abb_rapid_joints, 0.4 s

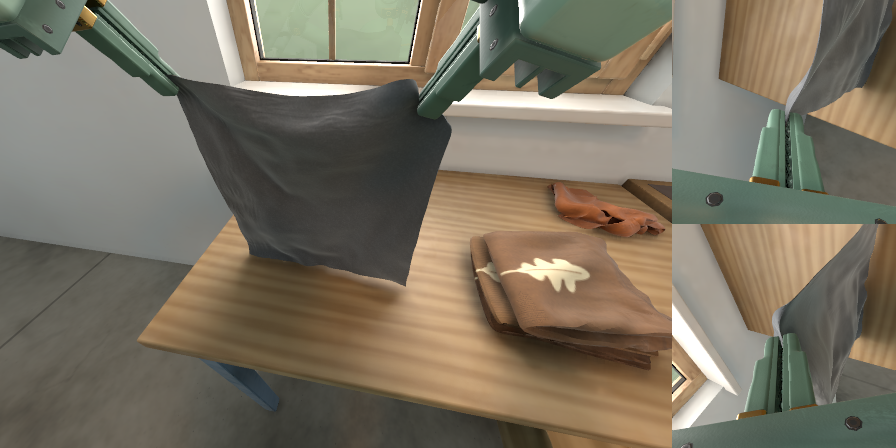R joints 143 26 -69 111 132 -112 30, 504 -25 1078, 54 30 -79, -82 -3 -57, 2. L joints 149 60 -73 117 -122 125 -74, 506 253 1083, 57 -10 -82, -82 0 -57, 2. Torso joints 102. Base. Head 12 43. Camera 269 17 1133, 72 15 -68, 20 -98 0
T_ROB_R: MoveAbsJ [142.7,26.3,-68.7,111.2,132.0,-112.2,29.8], vmax, fine, tool0;
T_ROB_R: g_MoveTo 1.6;
T_ROB_L: MoveAbsJ [149.0,59.6,-73.3,117.5,-121.5,125.1,-73.7], vmax, fine, tool0;
T_ROB_L: g_MoveTo 1.7;
Set_torso [101.9];
Set_base [0.0,0.0,0.0];
Set_head [11.5,43.1];

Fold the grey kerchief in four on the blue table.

T_ROB_R: MoveAbsJ [136.0,26.6,-69.7,111.7,124.6,-110.1,26.7], vmax, fine, tool0;
T_ROB_R: g_MoveTo 0.0;
T_ROB_L: MoveAbsJ [142.3,60.1,-74.3,117.9,-123.4,118.5,-71.3], vmax, fine, tool0;
T_ROB_L: g_MoveTo 0.0;
